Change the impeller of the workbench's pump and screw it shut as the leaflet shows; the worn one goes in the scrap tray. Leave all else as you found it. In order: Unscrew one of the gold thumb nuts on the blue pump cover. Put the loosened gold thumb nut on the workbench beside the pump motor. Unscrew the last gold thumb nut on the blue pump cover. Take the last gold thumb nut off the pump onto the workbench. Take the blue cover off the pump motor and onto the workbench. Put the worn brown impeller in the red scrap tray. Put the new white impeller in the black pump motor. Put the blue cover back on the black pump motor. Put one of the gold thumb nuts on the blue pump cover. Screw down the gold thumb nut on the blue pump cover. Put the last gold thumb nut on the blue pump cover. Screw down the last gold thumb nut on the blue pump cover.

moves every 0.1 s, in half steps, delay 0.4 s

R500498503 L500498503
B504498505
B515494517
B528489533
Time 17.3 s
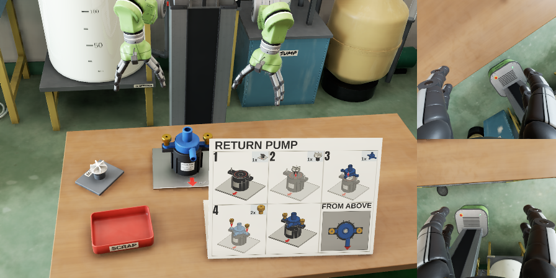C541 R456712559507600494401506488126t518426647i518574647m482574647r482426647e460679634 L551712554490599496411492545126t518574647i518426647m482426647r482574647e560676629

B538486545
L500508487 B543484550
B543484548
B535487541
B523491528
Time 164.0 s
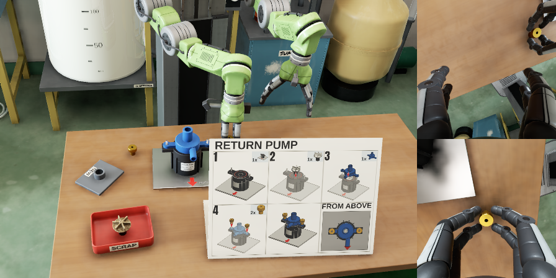C541 R529736524500600500500500600012t519485646i518514646m482515646r482485646e486686587 L572712539491599494404492526126t518574647i518426647m482426647r482574647e564673615

Rt500505500i500496500m500496500r500504500
Rt500505500i500495500m500495500r500505500
Rt500505500i500495500m500495500r500505500
Rt500505500i500495500m500495500r500505500
Rt500501500i500495500m500495500r500505500
R500488503t500502499i500497499m500498499r500502499
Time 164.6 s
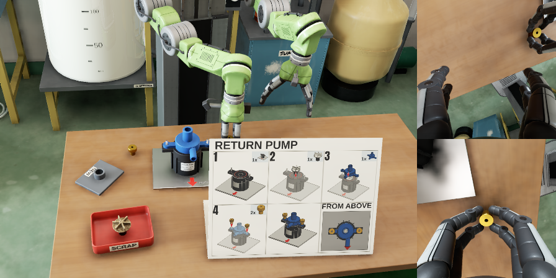C541 R529736524500600500500500600007t519488647i518511647m482512647r482487647e486686587 L572712539491599494404492526126t518574647i518426647m482426647r482574647e564673615

R500476503t500505497i500492496m500493496r500506496
R500470500t500509495i500489493m500489494r500511494
R500472500t500507497i500491495m500491496r500509496
R498482501t500507497i500490495m500491496r500509496
R500492503t499508497i500489495m500490496r500510496
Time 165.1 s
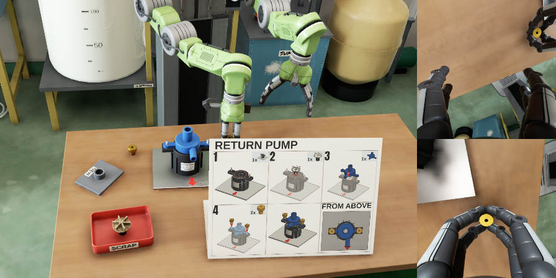C541 R529736524500600500500500600000t519492647i518507647m482508647r482492647e486685587 L572712539491599494404492526126t518574647i518426647m482426647r482574647e564673615

Rt499509496i500488494m500488495r500511495
hold
R497496500500498500500r500511495
R488484489500492500500
R480468475500482500500
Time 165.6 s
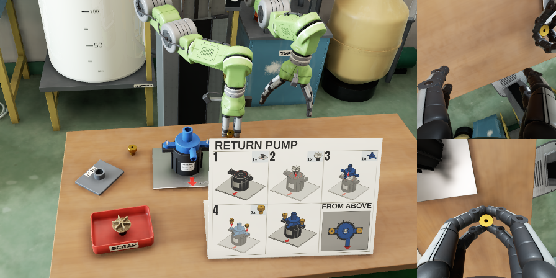C541 R530730524500600500500500600000t519494646i518506646m482506646r482494645e486683587 L572712539491599494404492526126t518574647i518426647m482426647r482574647e564673615

R472450458500462500500
R466436448500442500500
R461430442500424500500e502456452
R458428441500418500500e500444452 Le502508496
R458430441500424500500e497438454 Le501512494
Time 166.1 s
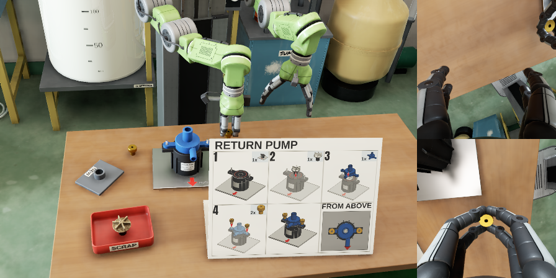C541 R527727522500600500494500600000t519494646i518506646m482506646r482494645e486681585 L572712539491599494404492526126t518574647i518426647m482426647r482574647e564673615

R459438446498438501500
R465454454498462501500
R475476466500482500500
R485496481
R493508495497500500500
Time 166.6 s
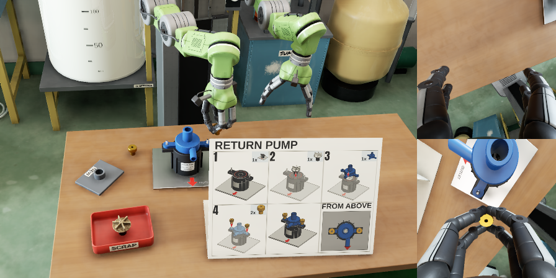C541 R517710506500600501434499575000t519494646i518506646m482506646r482494645e485669573 L572712539491599494404492526126t518574647i518426647m482426647r482574647e564675615

R500508503
hold
hold
hold
R500510503500480500500
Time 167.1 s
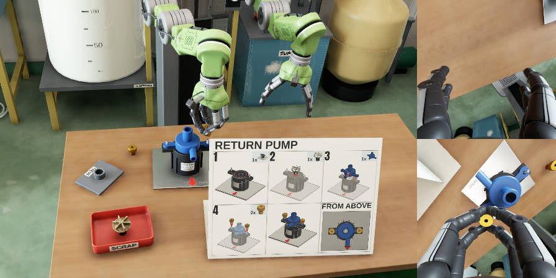C541 R511705497500600501421499562000t519494646i518506646m482506646r482494645e484665566 L572712539491599494404492526126t518574647i518426647m482426647r482574647e564675615

R498520501500466500500
R498522501500474500500
R500516503
R501512504
R500510503
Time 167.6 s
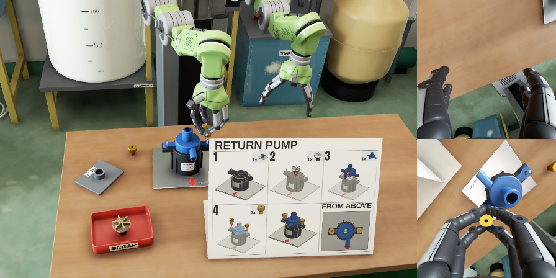C541 R511706498500600500418500557000t519494646i518506646m482506646r482494645e485666567 L572712539491599494404492526126t518574647i518426647m482426647r482574647e564675615

hold
Ri500487494
hold
hold
R500500503500550500500
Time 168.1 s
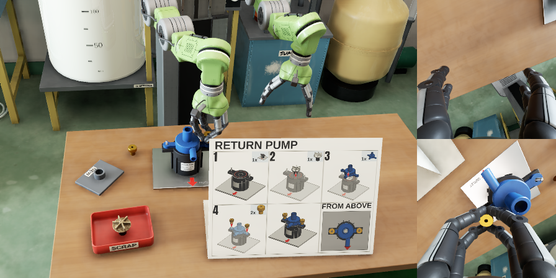C541 R511711498500600500412500547000t519494646i518506646m482506646r482494645e484670567 L572712539491599494404492526126t518574647i518426647m482426647r482574647e564675615

R500500503500600500500
R500500503499620498500
R500500503499620498500
R500500503500620500500
R501500502500620500500
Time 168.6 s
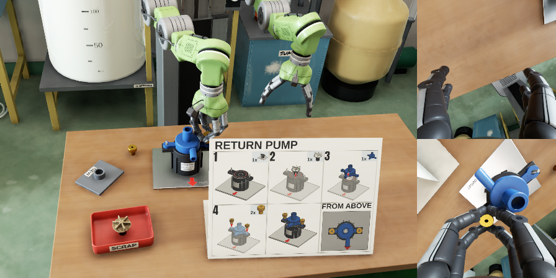C541 R511711498500600500427500568000t519494646i518506646m482506646r482494645e484670567 L572712539491599494404492526126t518574647i518426647m482426647r482574647e564675615

R501500502500620500500
R500500503500620500500e499488498
R500500503500620500500e500500497
R500500503500620500500e500502497
R500500503500620500500e500500497
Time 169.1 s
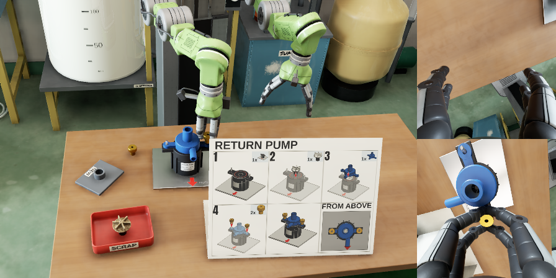C541 R511711498500600500540500592000t519494646i518506646m482506646r482494645e484662569 L572712539491599494404492526126t518574647i518426647m482426647r482574647e564675615

R500500503499620498500e500502497
R500500503499620498500e500502497
R500500503502620499500e501500494
R500500503502620499500e501500494
R500500503500620500500e502502496
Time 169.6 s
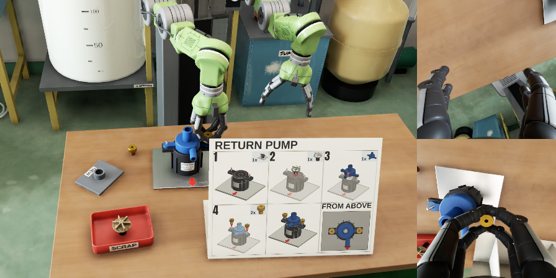C541 R511711498500600500599501515000t519494646i518505646m482506646r482494645e484662569 L572712539491599494404492526126t518574647i518426647m482426647r482574647e564675615

R500498503500620500500
R500498503500620500500e500496497
R500500503500620500500e502506496 Le502494499
R501500502500620500500e502506496
R500500503500620500500e500502497
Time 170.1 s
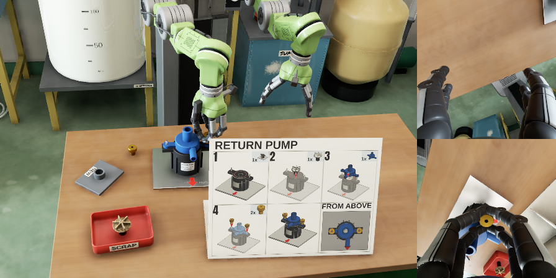C541 R511711498500600500557500418000t519494646i518505646m482506646r482494645e484662569 L572712539491599494404492526126t518574647i518426647m482426647r482574647e564675615

R500498503498620501500e502502499
R501500502498620501500e502500499
R500500503500620500500e500498497
R500498503499620498500e500500497
R500500503500614500500
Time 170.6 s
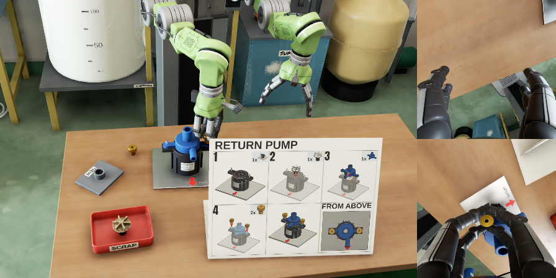C541 R511711498500600500451500413000t519494646i518505646m482506646r482494645e484662569 L572712539491599494404492526126t518574647i518426647m482426647r482574647e564674615

R500498503500572500500
R501498502500526500500
hold
hold
hold
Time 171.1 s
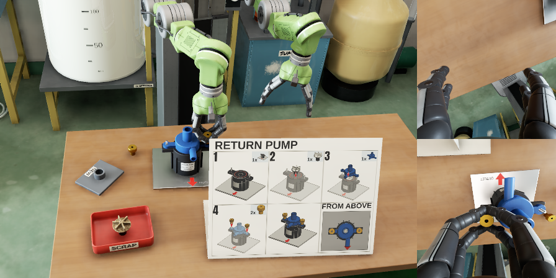C541 R511712498500600500400500500000t519494646i518505646m482506646r482494645e483661569 L572712539491599494404492526126t518574647i518426647m482426647r482574647e564674615

R500496503t500504497i500493496m500493496r500506497
R500492503t500497499i500501499m500501499r500498499
R500488503500492500500t500493500i500507500m500507500r500493501
R500486503500450500500t500493501i500508501m500507501r500493501e502510493 Le500498497
R500486503500406500500i500508501m500507501r500493501
R500494503500384500500i500504501r500496501
R498496501500380500500m500501500r500499500
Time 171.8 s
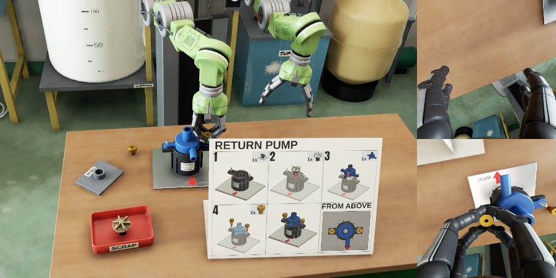C541 R511711498500600501400500505000t519493646i518506646m482507646r482494645e483660569 L572712539491599494404492526126t518574647i518426647m482426647r482574647e564674615

R498500501500380500500
R498500501500380500500i500499500
R500500503500380500500
R500498503500380500500
R500498503500380500500e502504496
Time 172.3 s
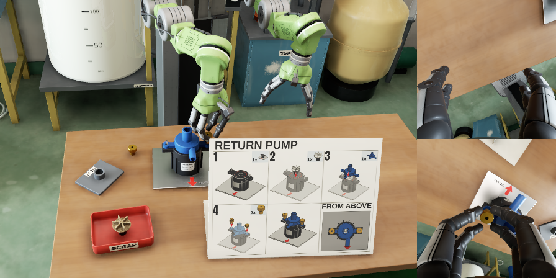C541 R511709498500600500435500424012t519486647i518515647m482514646r482486646e484664568 L572712539491599494404492526126t518574647i518426647m482426647r482574647e564674615

R500498503500380500500
R500498503500380500500e502502496
R500500503500382500500e502498496
R500498503500380500500e502496496
R500498503500380500500e502500496
